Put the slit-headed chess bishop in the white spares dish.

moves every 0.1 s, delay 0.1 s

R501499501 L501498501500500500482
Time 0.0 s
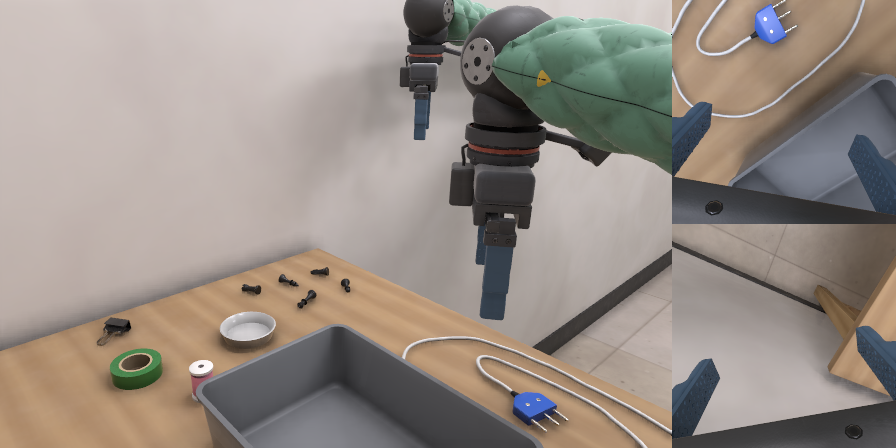C520 R541550502500600500479500402110e629511592 L538565369500600500479500402110e610528267

L497499507500501500500
L491502517500502500463
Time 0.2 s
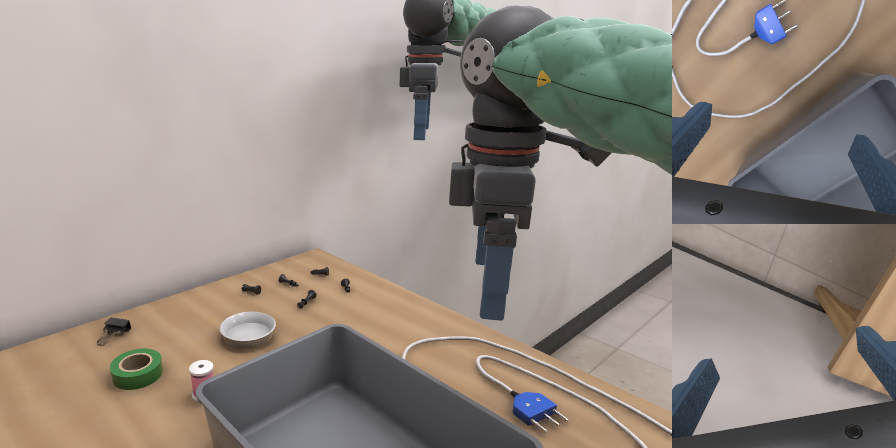C520 R540550502500600500479500402110e628511592 L538565369500600500479500402107e610528267

L483505529500504500500
R501499501 L476507537500505500480
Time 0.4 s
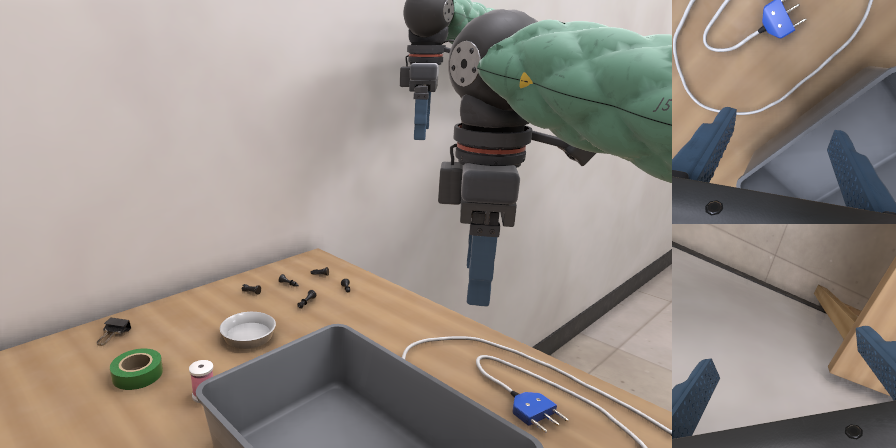C520 R541550502500600500479500402110e629511592 L535566373500600500477500403073e607528269

L472508543500505501500
L471508544500504501482e460501542
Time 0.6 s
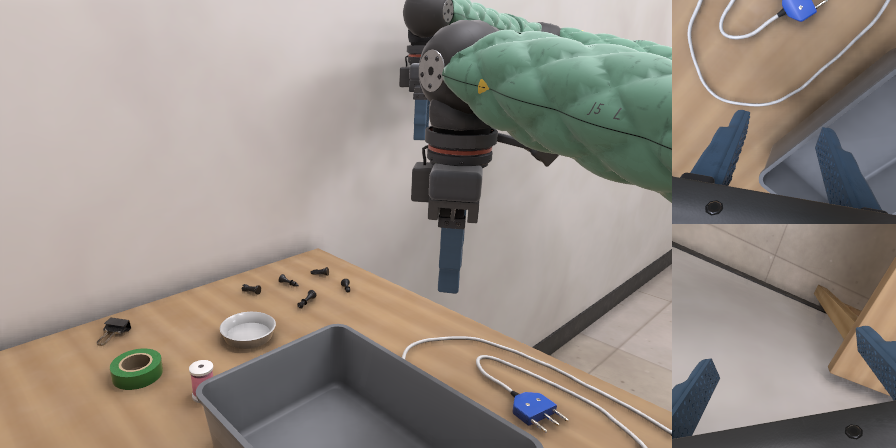C520 R540550502500600500479500402110e628511592 L528569384500600500472500404054e596529279

L472508544500504501500e462501543
L472508543500505501500e464504544
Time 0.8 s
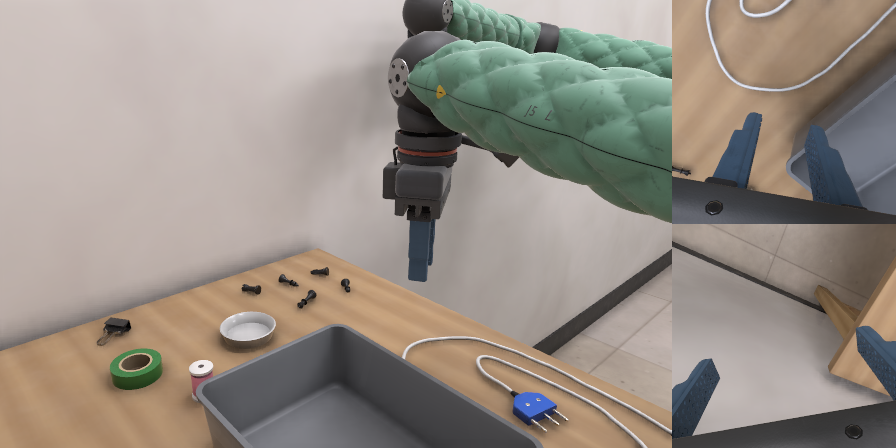C520 R540550502500600500479500402110e628511592 L523570391500600500470500405036e592529283

R502498500 L472510543500505501500e466507545
L472510543500504501500e467505548
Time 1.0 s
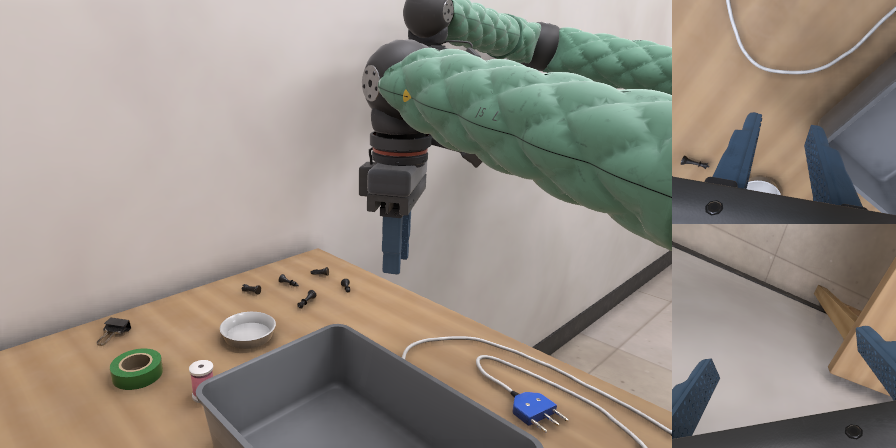C520 R540550502500600500479500402110e629511592 L516572400500600500467500406036e585529291

L472511544500504500500e469506549
L472509543500505501500e471506550
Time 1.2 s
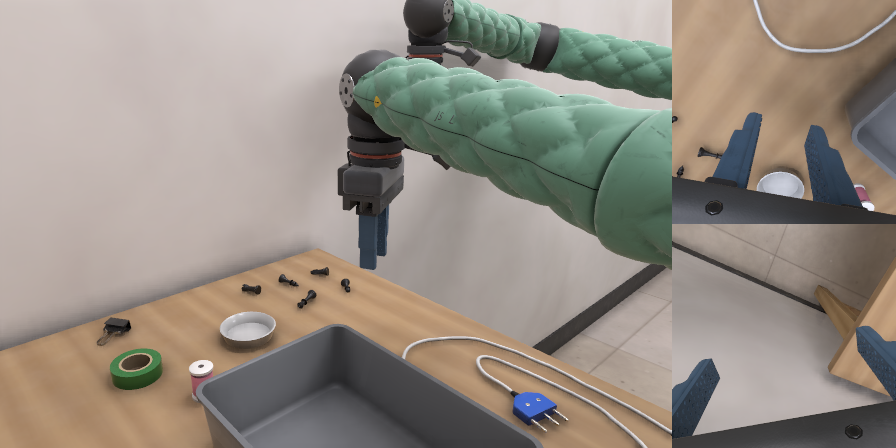C520 R540550502500600500479500402110e628511592 L510575409500600500464500407036e579530300

L472511544500505501500e474506550
L472511544500505501500
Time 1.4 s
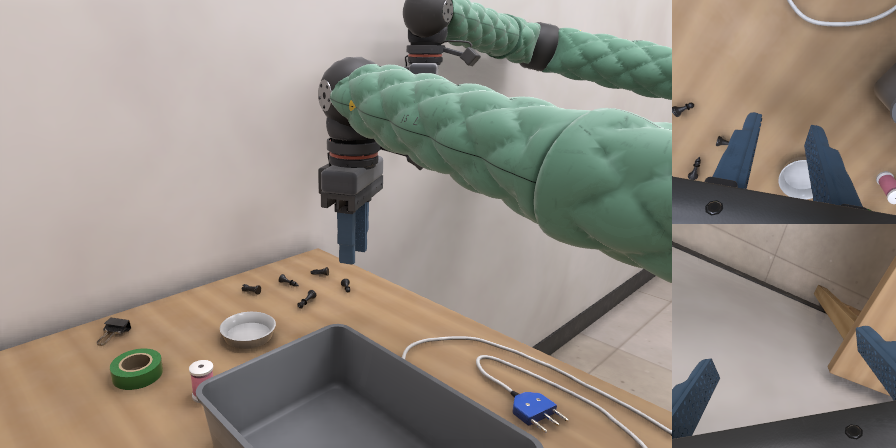C520 R540550502500600500479500402110e628511592 L502578421500600500460500409036e571531314

L472512543500504501500
L471512543501504501500
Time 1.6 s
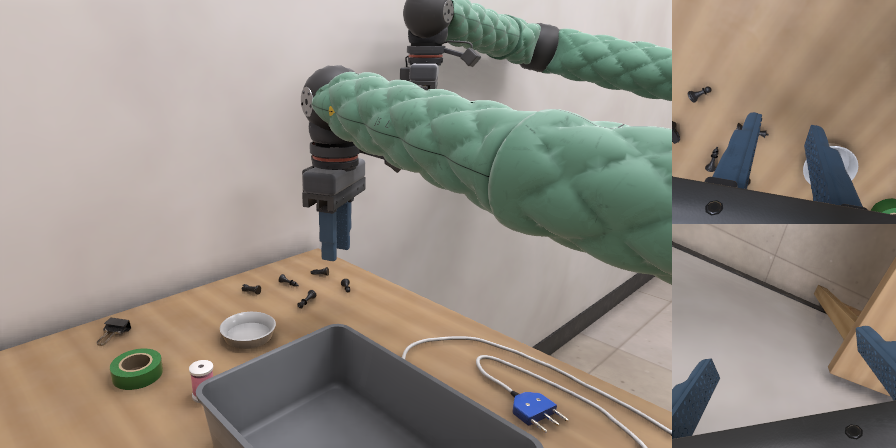C520 R540550502500600500479500402110e628511592 L498581427501600499457500410036e569531319

L472515542501505501500
L472517541500505501500e484509557
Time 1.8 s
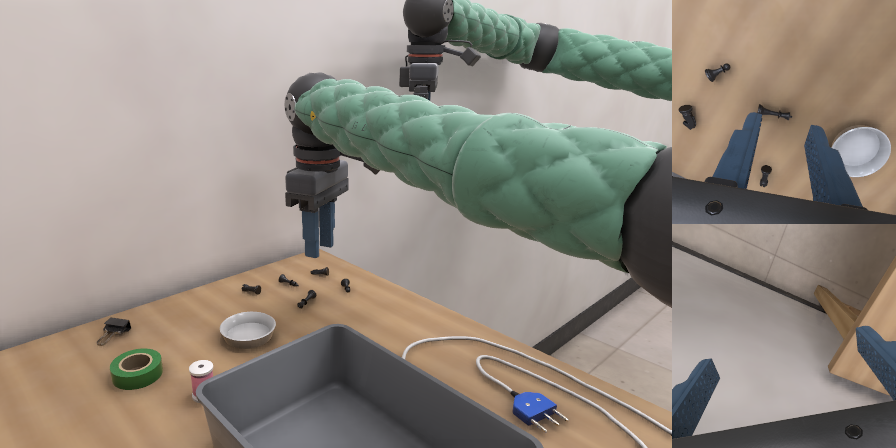C520 R540550502500600500479500402110e628511592 L491584436501600500455500411036e565533329

L475519538500505501500
L478517533500505501500
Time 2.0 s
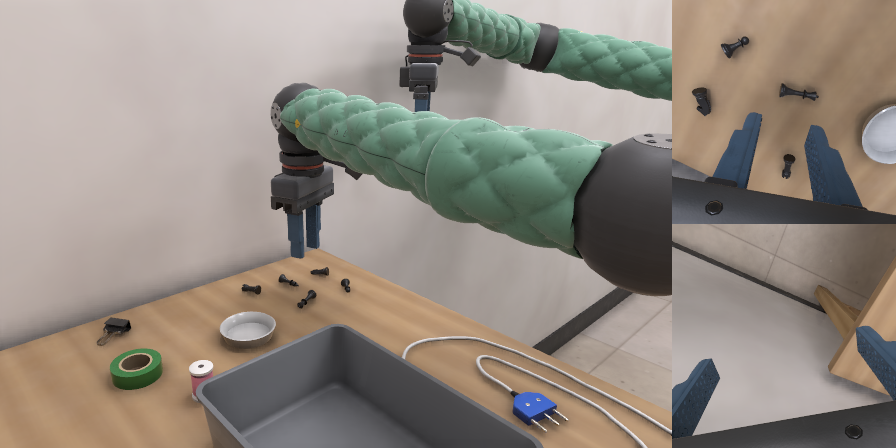C520 R540550502500600500479500402110e628511592 L485588445501600500451500413036e561534340

L484518523500504501500
L490517514500503501500
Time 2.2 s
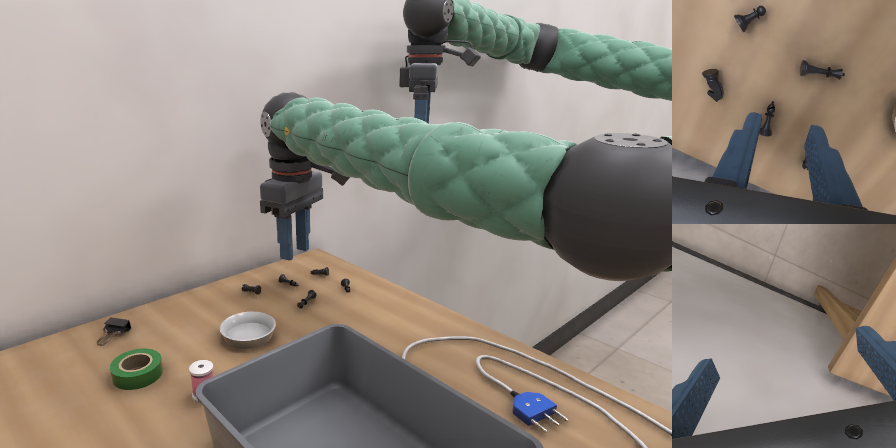C520 R540550502500600500479500402110e628511592 L481592452501600500448500414036e559536349

L496513505501502501500
L499505501
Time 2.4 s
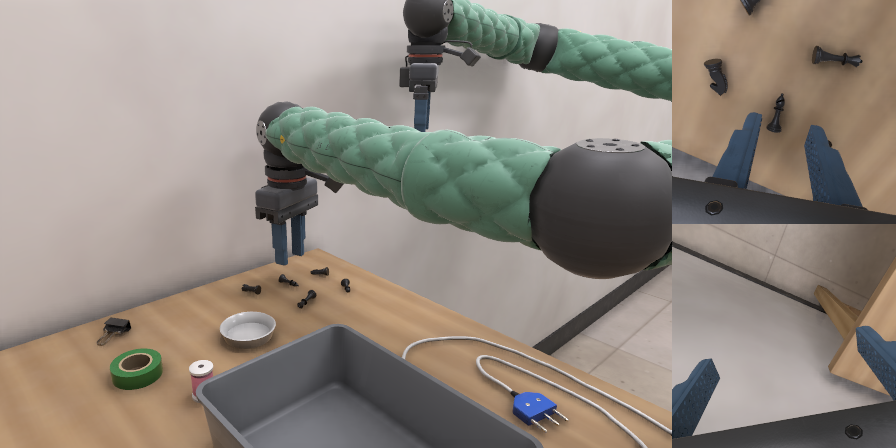C520 R541550502500600500479500402110e628511592 L479596454500600499447500415036e559538354

hold
hold
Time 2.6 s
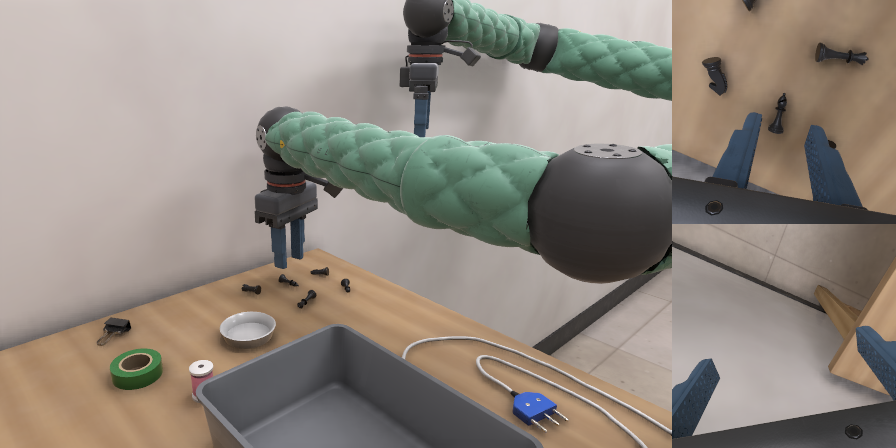C520 R541550502500600500479500402110e629511592 L479597454500600500446500416036e558539355

L501498499
R501499499
hold
L501497498
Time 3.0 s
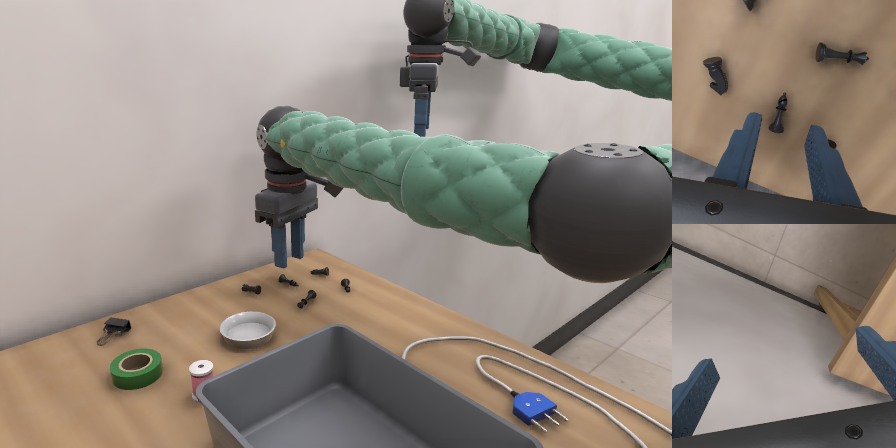C520 R541550502500600500479500402110e629511592 L479597455500600500446500416036e558539354

hold
hold
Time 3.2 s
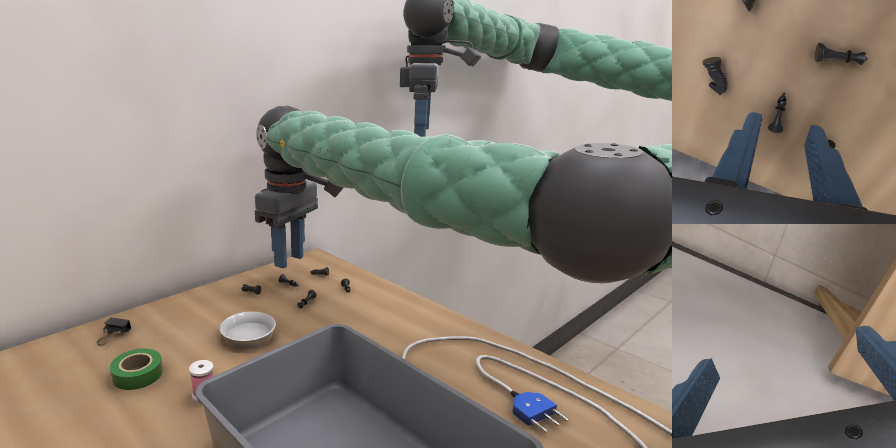C520 R541550502500600500479500402110e629511592 L479596454500600500446500416036e558539354

hold
L501508502
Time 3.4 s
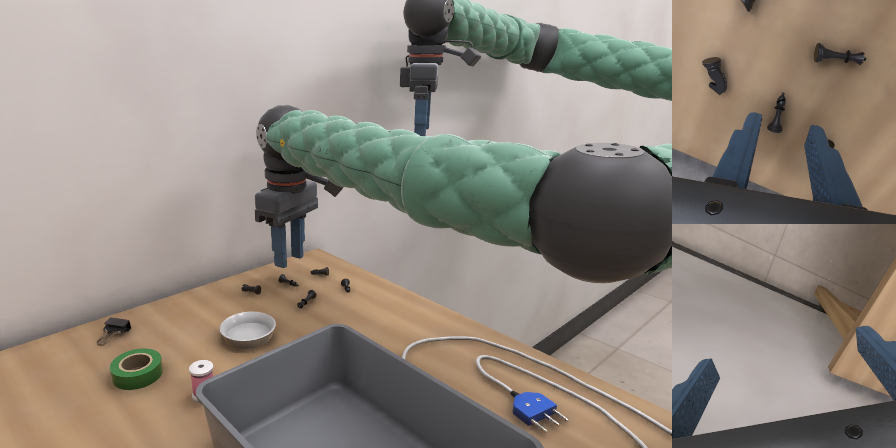C520 R541550502500600500479500402110e629511592 L479596454500600500446500416036e559539354

L500518505
L501522504e499514515
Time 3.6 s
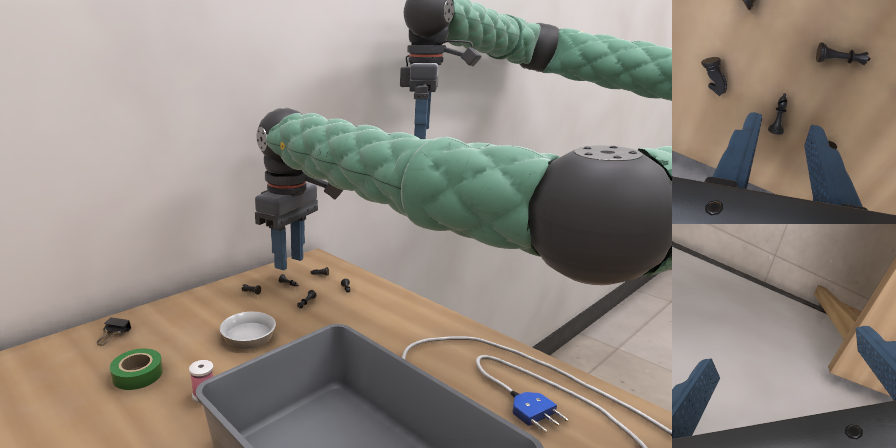C520 R541550502500600500479500402110e629511592 L479600455500600500446500416036e558541355

L501520501e499513513
L501514499500501500500e499511512
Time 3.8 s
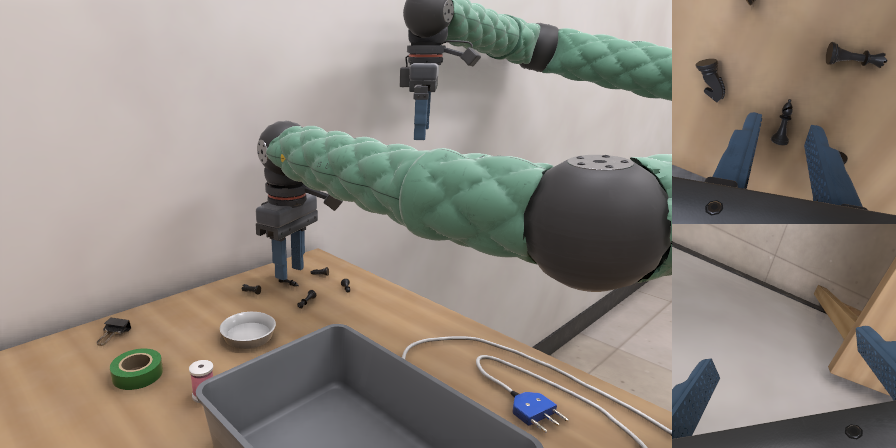C520 R541550502500600500479500402110e629511592 L479604456500600500446500416036e558542356

L501509499e499509512
R501498499 L501503499
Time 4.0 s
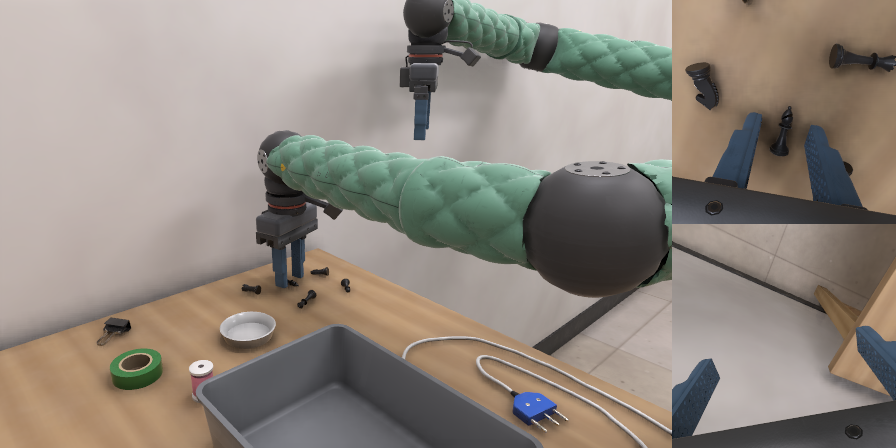C520 R541550502500600500479500402110e629511592 L479607456500600500446500416036e558543356

hold
hold
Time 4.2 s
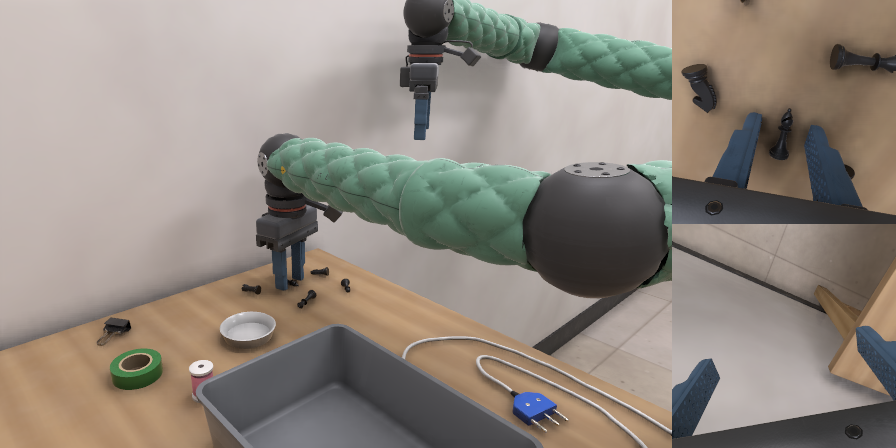C520 R541550502500600500479500402110e629511592 L479608456500600500446500416036e558543356

L501499500500500500464
hold
hold
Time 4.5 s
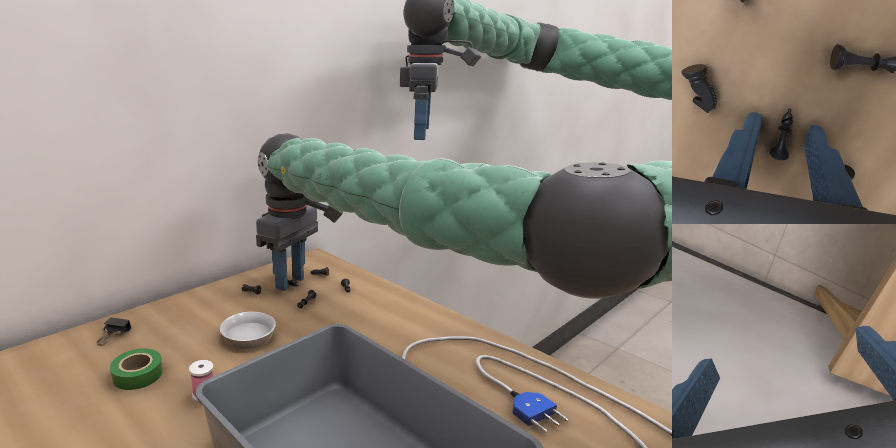C520 R541550502500600500479500402110e629511592 L479608456500600500446500416036e558543356

hold
hold
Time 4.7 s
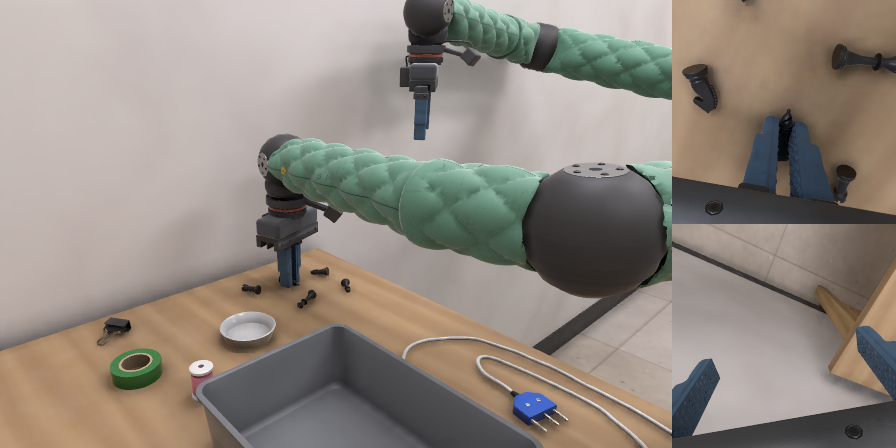C520 R541550502500600500479500402110e629511592 L479608456500600500446500416009e558543356

hold
hold
L501498499
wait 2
L500489497
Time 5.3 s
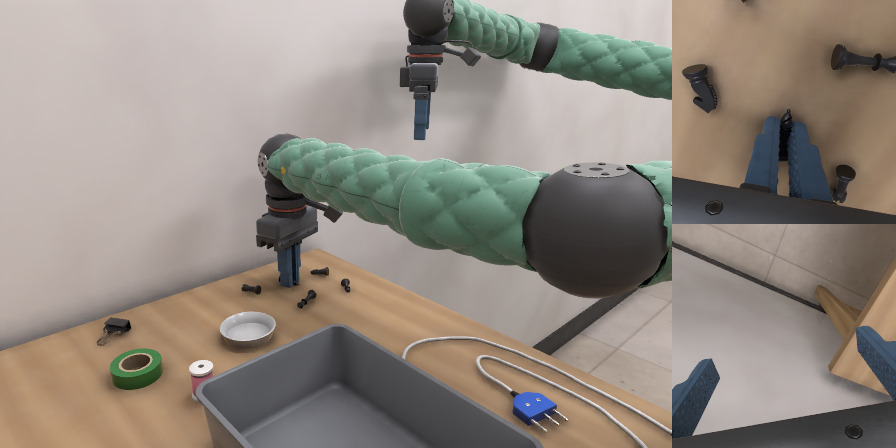C520 R541550502500600500479500402110e629511592 L479608456500600500446500416009e558543356

L499480494
L497472485
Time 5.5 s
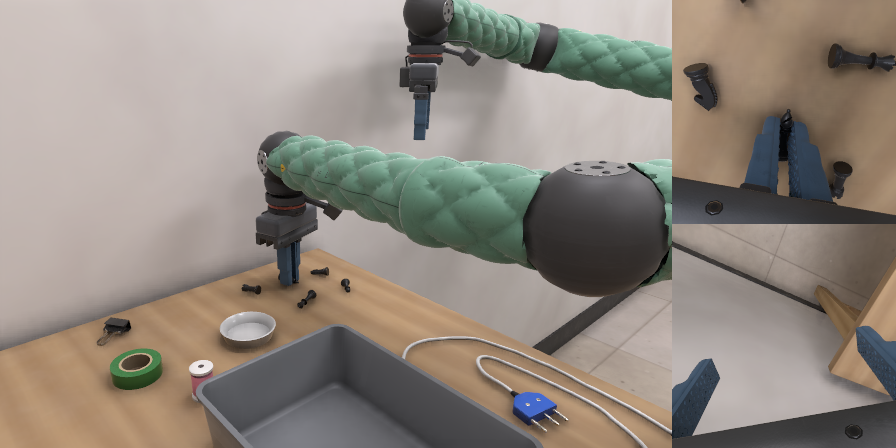C520 R540550502500600500479500402110e629511592 L479605455500600500446500416009e558543356

L494470475
L489473462
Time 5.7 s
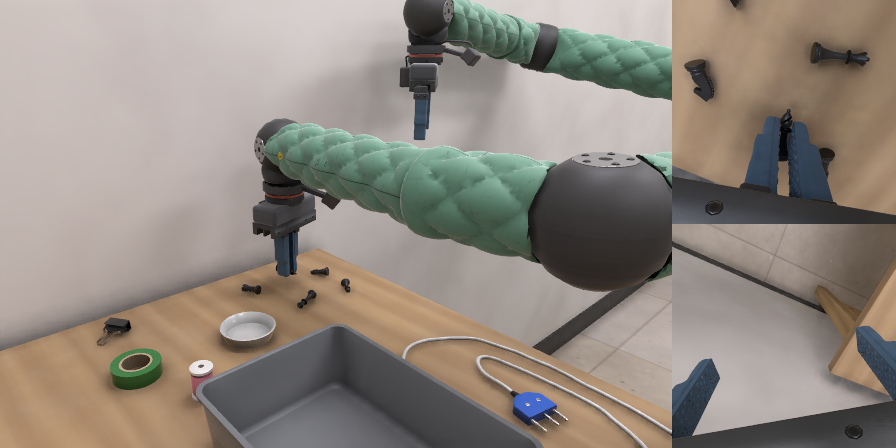C520 R541550502500600500479500402110e629511592 L477598450500600500446500416009e559539352

L487481453e503495482
L486490448e504496479
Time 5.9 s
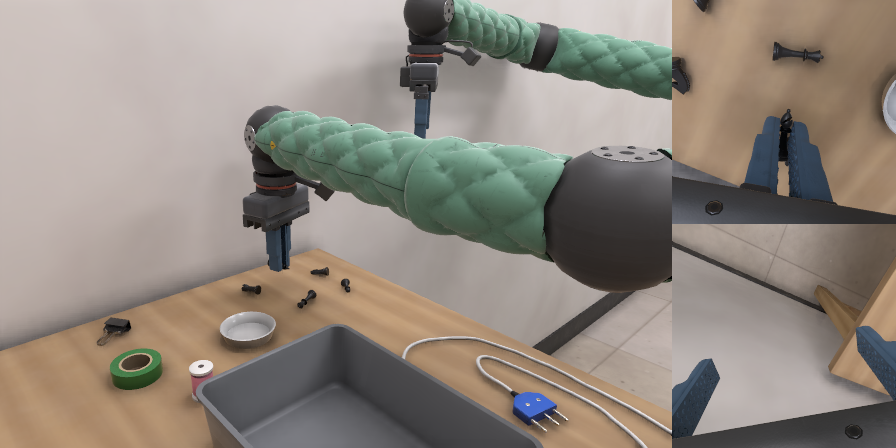C520 R541550502500600500479500402110e629511592 L475595443500600500446500416009e559538349

L485497448
L487505453
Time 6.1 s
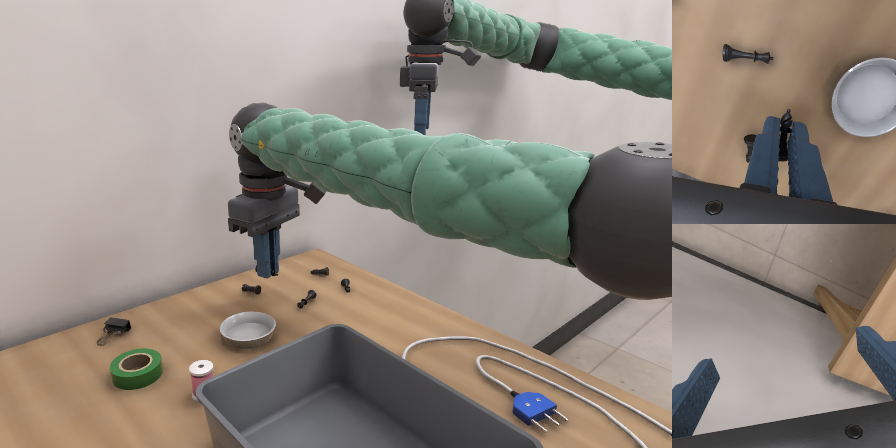C520 R541550502500600500479500402110e629511592 L472593432500600500446500416009e561536342

L489509460
L493512471
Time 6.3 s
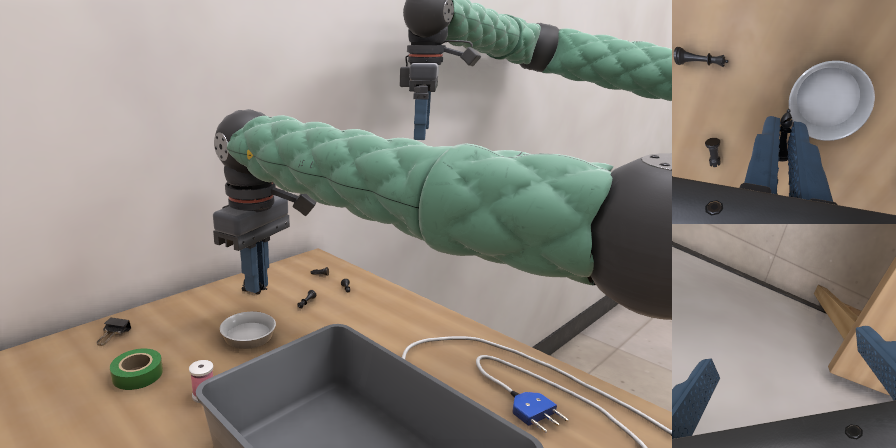C520 R541550502500600500479500402110e629511592 L469595423500600500446500416009e562537337

L495512481
L498506491
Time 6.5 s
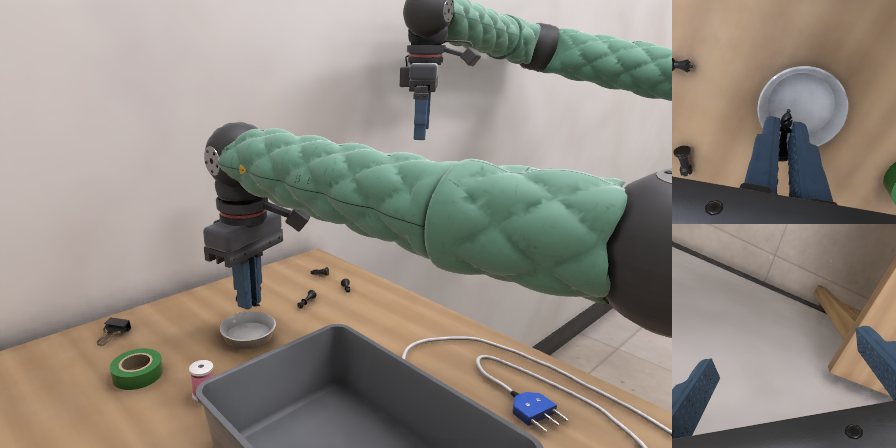C520 R540550502500600500479500402110e629511592 L467598418500600500446500416009e563539334

L500501497
hold
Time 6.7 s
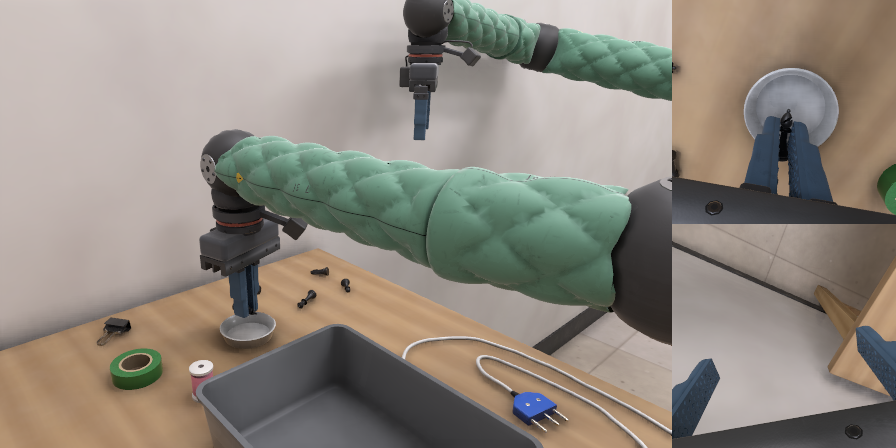C520 R540550502500600500479500402110e628511592 L467599416500600500446500416009e564540333

L502498500
L502499500
L503504497e498502507
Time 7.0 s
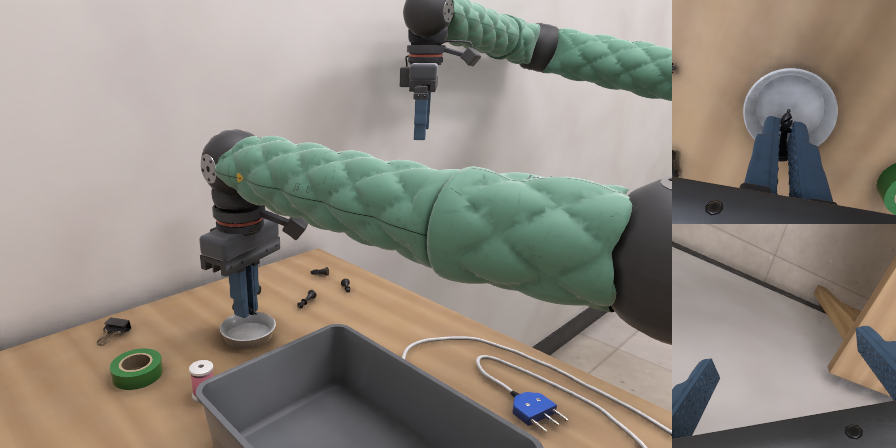C520 R541550502500600500479500402110e628511592 L467599416500600500446500416009e564540332

L503510495e498506507
L502513495
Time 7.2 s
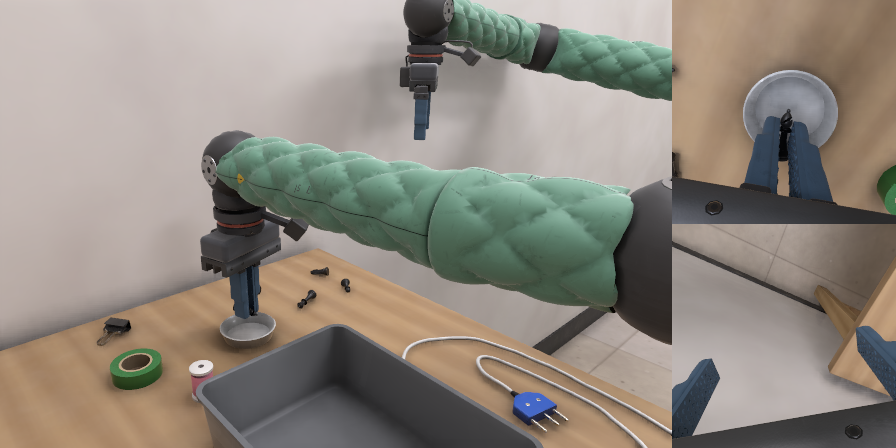C520 R541550502500600500479500402110e629511592 L467600415500600500446500416009e564540332

L502512498
L502511500
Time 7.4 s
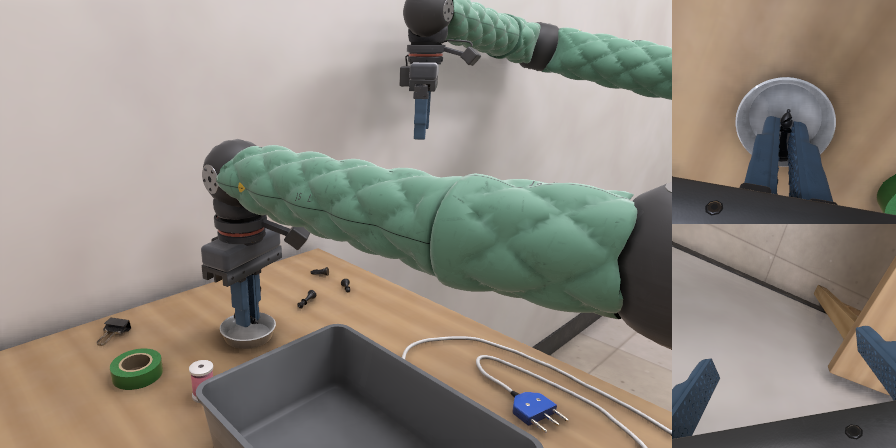C520 R540550502500600500479500402110e629510592 L467603414500600500446500416009e564541331

L501505501500500500518
hold
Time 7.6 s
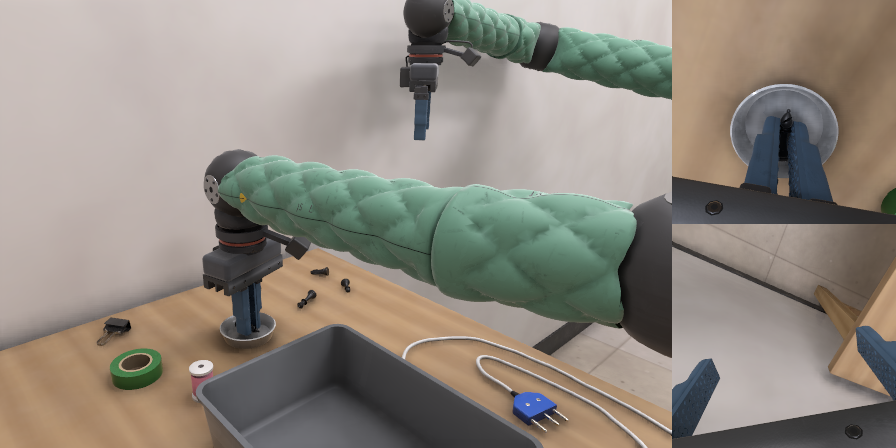C520 R541550502500600500479500402110e629511592 L468606414500600500446500416009e564542331

hold
hold
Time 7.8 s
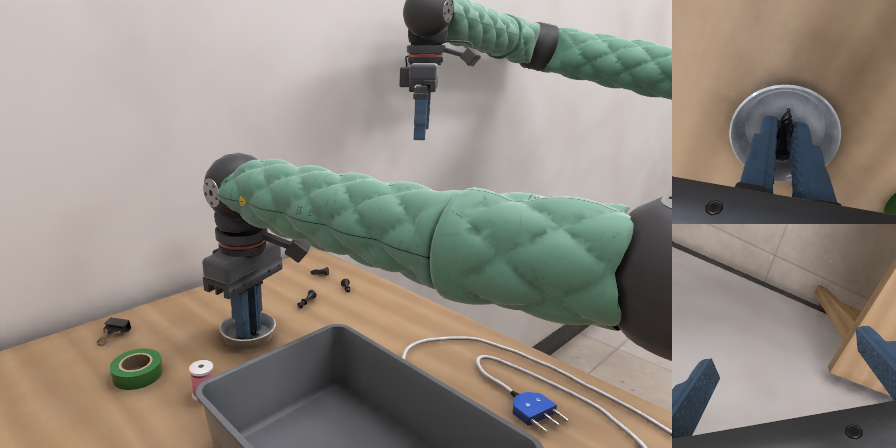C520 R540550502500600500479500402110e629511592 L468607414500600500446500416024e564543331

hold
L501499500
hold
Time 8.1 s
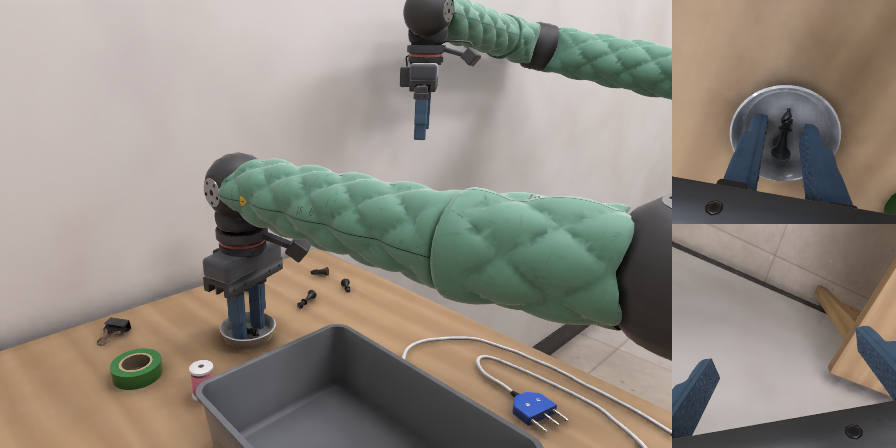C520 R541550502500600500479500402110e629511592 L468606414500600500446500416027e564543331

hold
hold
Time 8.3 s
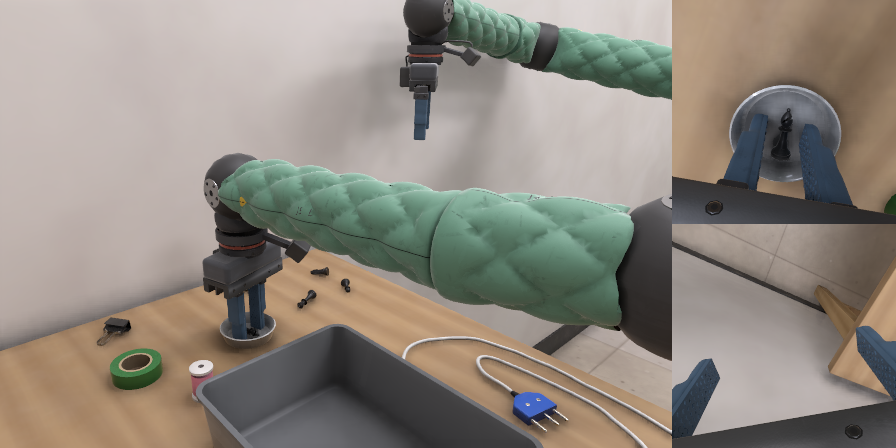C520 R541550502500600500479500402110e629511592 L468607414500600500446500416027e564543331

hold
hold
L502498501
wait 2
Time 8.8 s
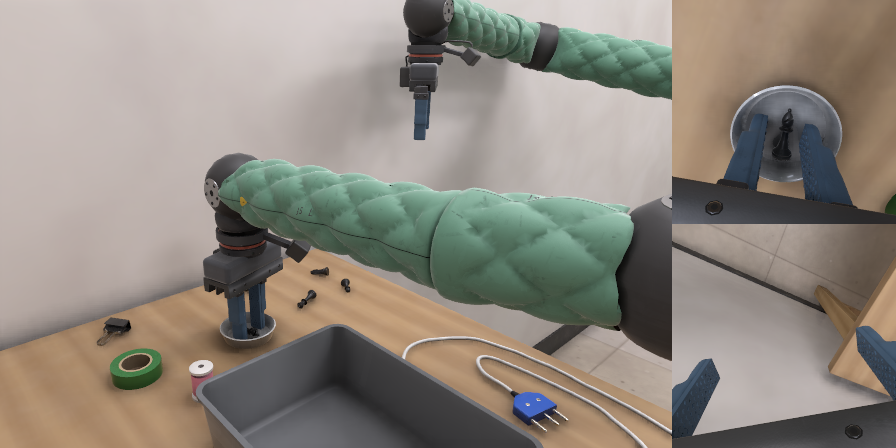C520 R541550502500600500479500402110e629511592 L468607415500600500446500416027e564543331

hold
L501485500
L501470500500500500540
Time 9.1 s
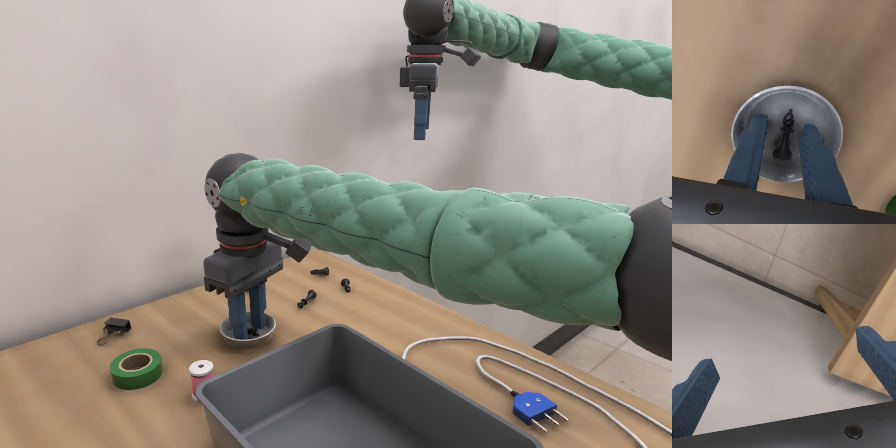C520 R541550502500600500479500402110e629511592 L468607415500600500446500416027e564543331

L501454500500500501540e496481508
Re495505496 L501448500500500500540
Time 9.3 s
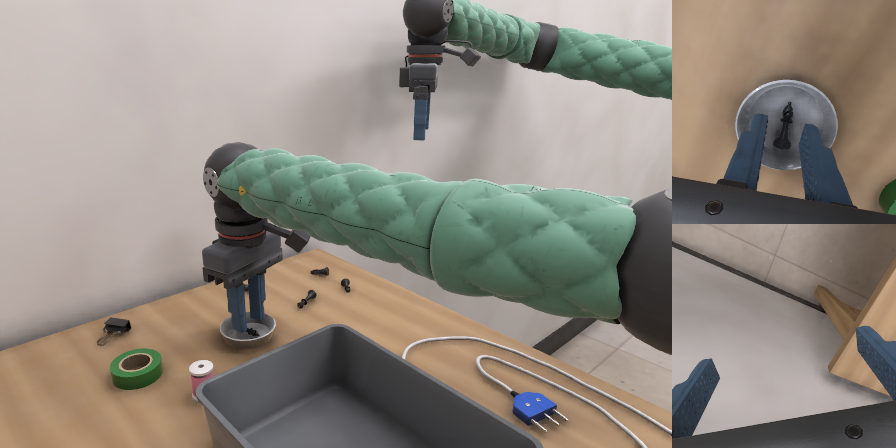C520 R540550502500600500479500402110e629511592 L468601414500600500446500416035e564540331

L501450500500500500540
L501459501500500500535
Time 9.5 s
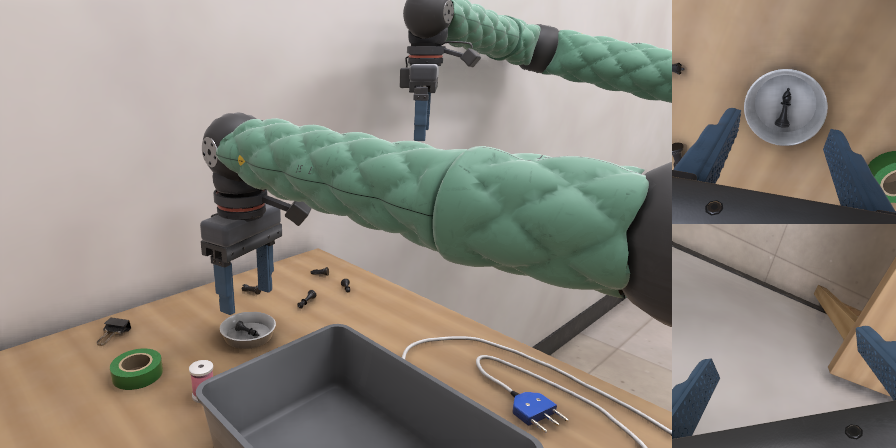C520 R541551502500600500479500402110e629512592 L468591414500600500446500416076e564534330

L502479500
hold
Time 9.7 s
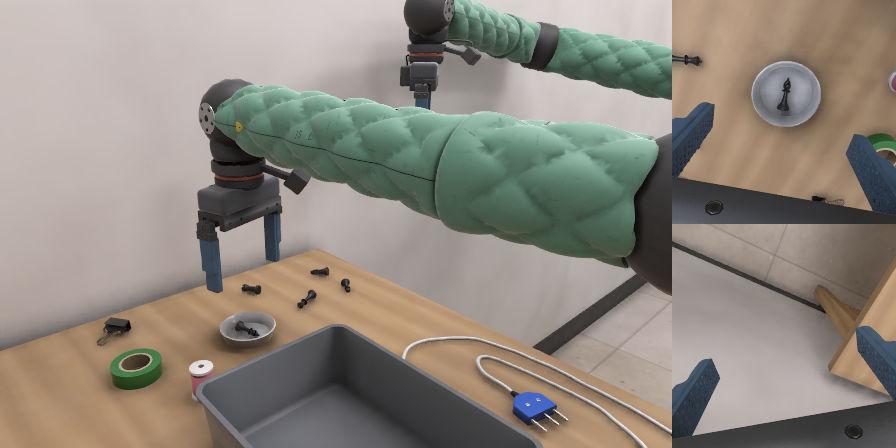C520 R541550502500600500479500402110e629511592 L468582415500600500446500416110e564530331

hold
hold
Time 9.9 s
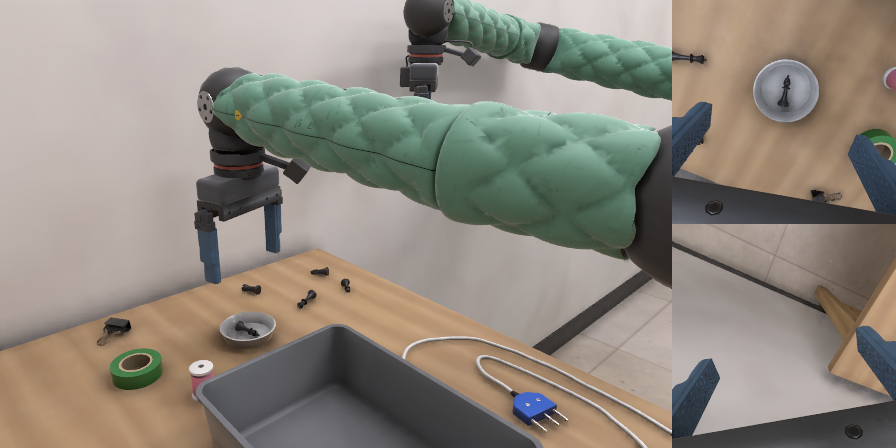C520 R541550502500600500479500402110e629511592 L468580415500600500446500416110e564530331

hold
hold
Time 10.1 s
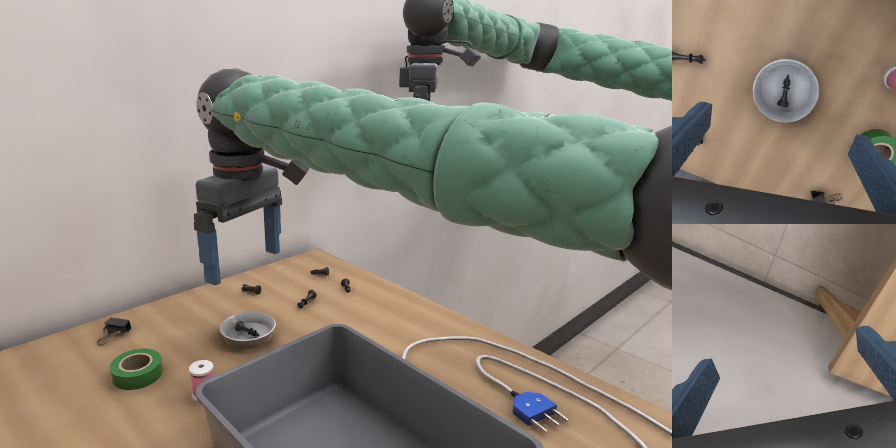C520 R540550502500600500479500402110e629511592 L468580415500600500446500416110e564530331

L501498500
hold
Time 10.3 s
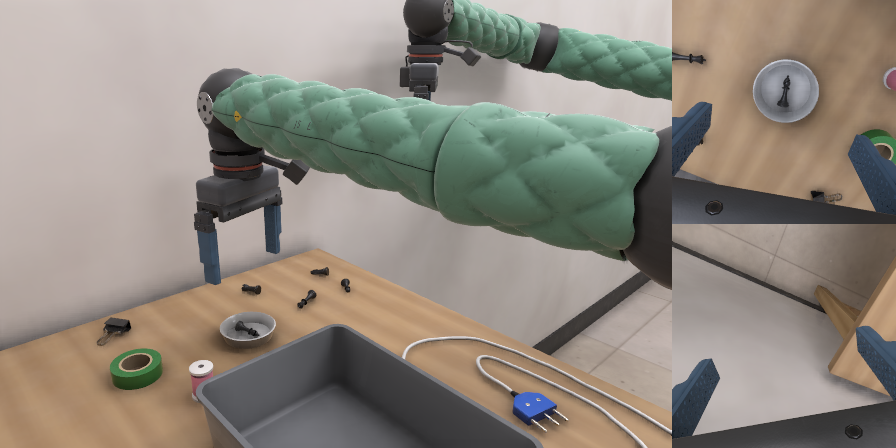C520 R541550502500600500479500402110e629511592 L468580415500600500446500416110e564530331

hold
hold
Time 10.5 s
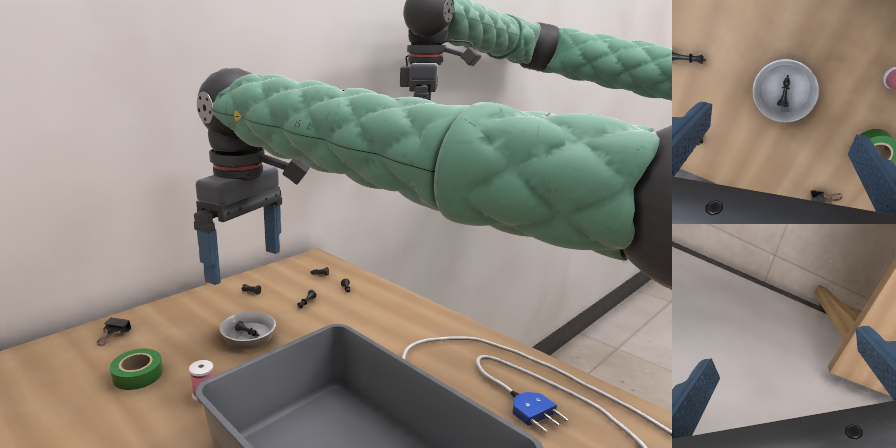C520 R541550502500600500479500402110e629511592 L468580415500600500446500416110e564530331

hold
hold
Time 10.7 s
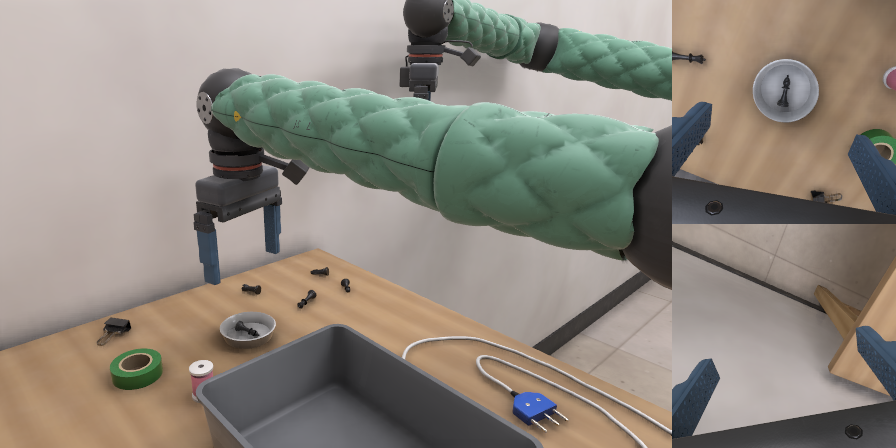C520 R540550502500600500479500402110e629511592 L468580415500600500446500416110e564530331

done
